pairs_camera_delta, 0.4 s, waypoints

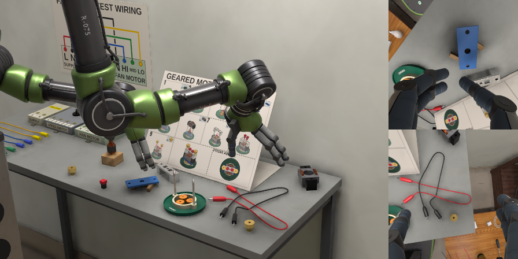R 154 63 1550, 33 79 52, 79 8 -61, 126, tips 0 -75 146, 12 74 147, -12 74 147. L -130 91 1746, 29 87 41, -10 -40 91, 16, tips 0 18 145, 12 -15 147, -12 -16 147. Base. Camera 855, -4 -92 -39

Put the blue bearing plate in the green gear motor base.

R: position x=+0 y=+0 z=+0 rotation rx=+0.0 ry=+0.0 rz=-0.1 | L: position x=-28 y=+14 z=+19 rotation rx=-3.1 ry=-10.2 rz=+4.8 grip=+35 thumb thumb_x=+0 thumb_y=+17 thumb_z=+0 index index_x=+0 index_y=-18 index_z=+0 middle middle_x=+0 middle_y=-17 middle_z=+0 | base forward=+0 left=+0 turn_left=+0.0
